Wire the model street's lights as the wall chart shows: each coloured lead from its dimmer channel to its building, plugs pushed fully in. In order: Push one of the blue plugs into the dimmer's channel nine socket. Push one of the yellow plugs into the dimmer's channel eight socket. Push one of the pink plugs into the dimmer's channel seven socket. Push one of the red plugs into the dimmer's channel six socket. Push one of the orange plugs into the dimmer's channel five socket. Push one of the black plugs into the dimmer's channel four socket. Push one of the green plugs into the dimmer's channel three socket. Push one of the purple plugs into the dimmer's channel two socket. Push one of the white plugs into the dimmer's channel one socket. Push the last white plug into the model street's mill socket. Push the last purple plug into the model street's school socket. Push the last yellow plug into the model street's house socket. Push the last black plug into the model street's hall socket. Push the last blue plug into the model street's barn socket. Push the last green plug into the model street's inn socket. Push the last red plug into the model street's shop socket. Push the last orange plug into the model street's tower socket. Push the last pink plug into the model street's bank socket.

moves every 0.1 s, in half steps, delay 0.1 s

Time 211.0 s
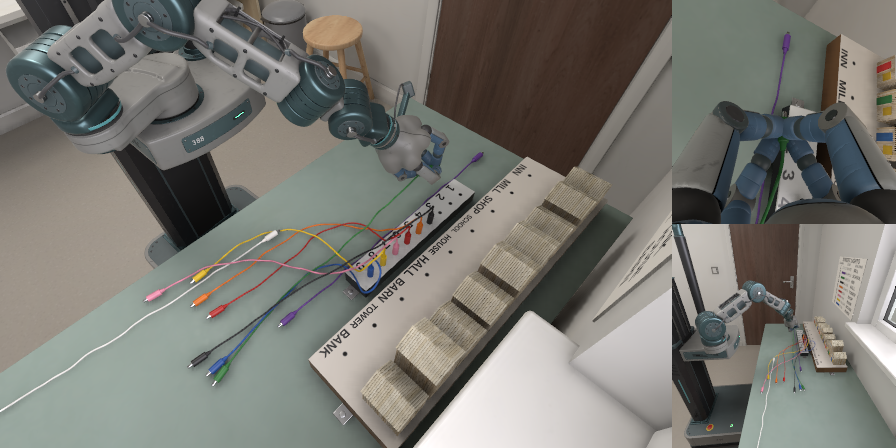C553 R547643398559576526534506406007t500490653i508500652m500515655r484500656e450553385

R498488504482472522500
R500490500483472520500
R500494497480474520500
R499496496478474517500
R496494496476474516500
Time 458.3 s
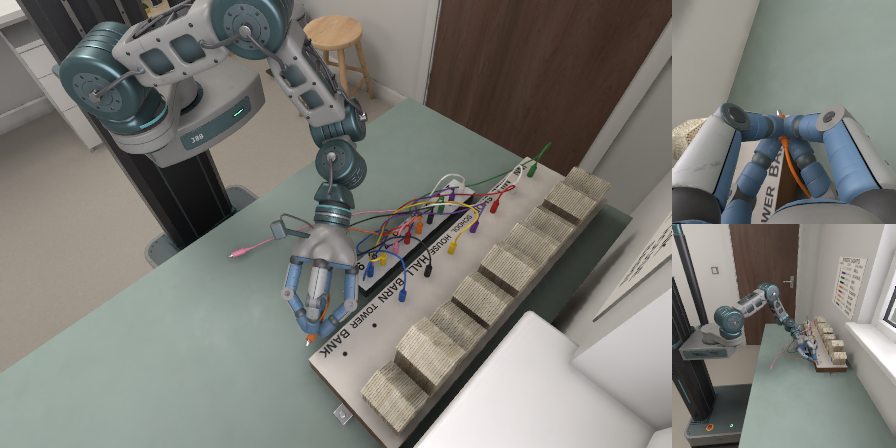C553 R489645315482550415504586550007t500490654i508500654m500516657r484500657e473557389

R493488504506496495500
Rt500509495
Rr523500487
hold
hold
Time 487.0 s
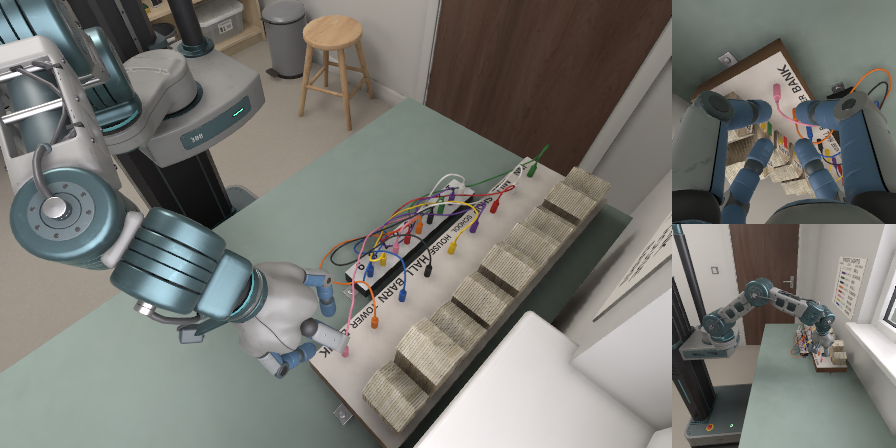C553 R492623306536593512547471583040t500470658i529500657m500529657r471500658e427542349

R457426536495498518500
R442442546495498518500
R432458553495498521500
R428466554495500521500
R426470555495500518500
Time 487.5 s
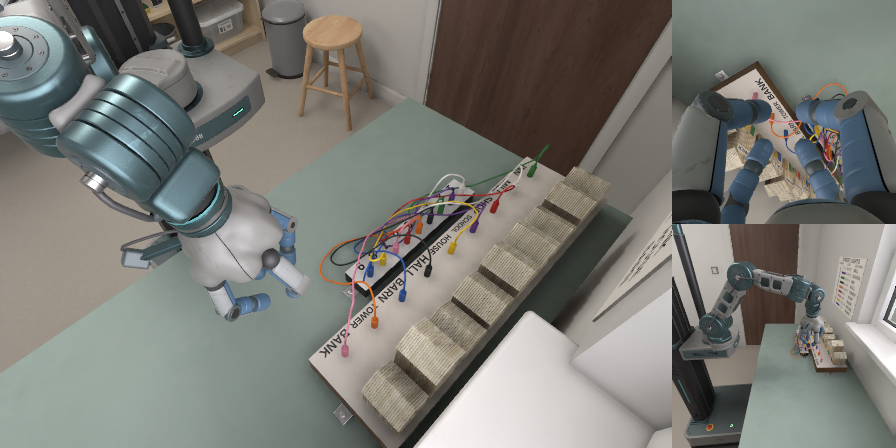C553 R476608318519598507551484585040t500470658i529500657m500530657r470500658e418528365

R426470555495498518500
R426468555495498518500
R433472551495500518500
R444478542495500515500
R459484532498498513500
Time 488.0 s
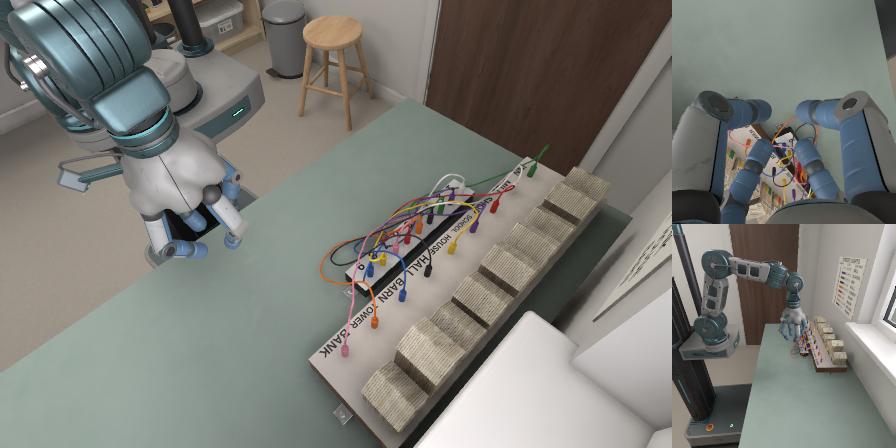C553 R457600331506600501552496585040t500470658i529500657m500530657r470500658e405520382

R470488524500498508500
R479490516498500507500
R484494512
R491496508500500503500
hold
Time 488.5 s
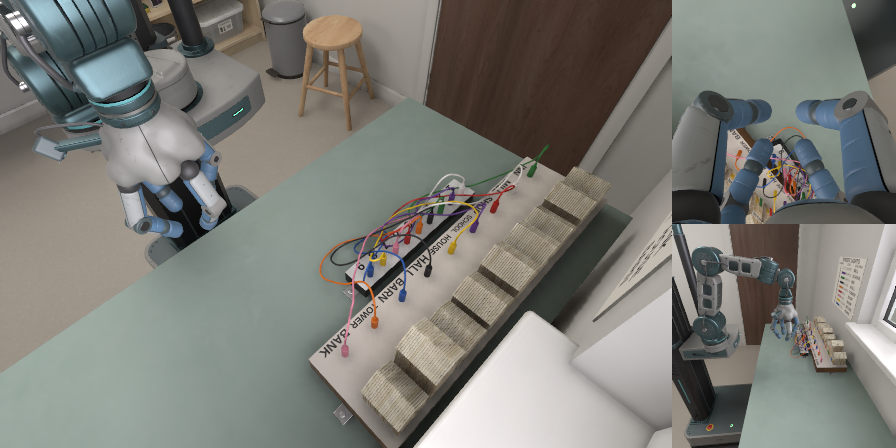C553 R451598336501600500552500586040t500470658i529500657m500530657r470500658e402518387

hold
hold
hold
hold
hold
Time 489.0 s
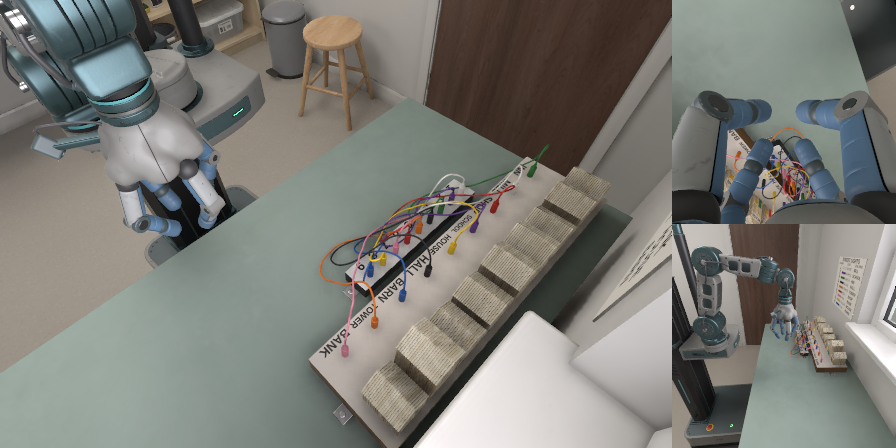C553 R451598336500600500552500586040t500470658i529500657m500530657r470500658e402518387

hold
hold
hold
hold
hold
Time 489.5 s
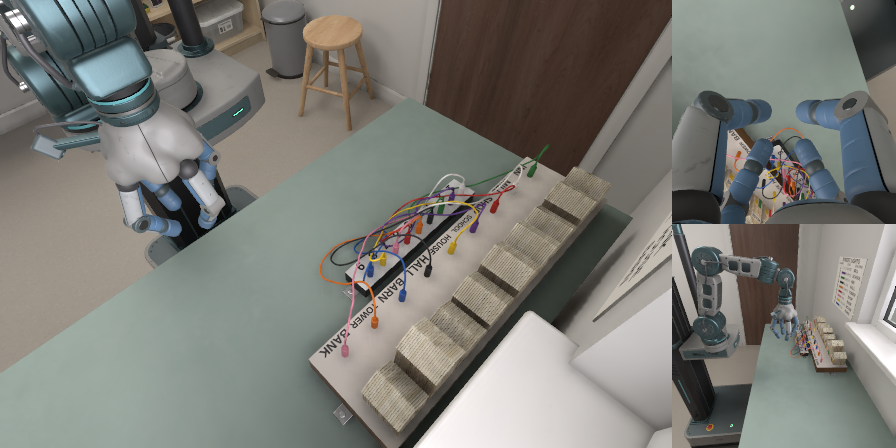C553 R451598336500600500552500586040t500470658i529500657m500530657r470500658e402518387

done
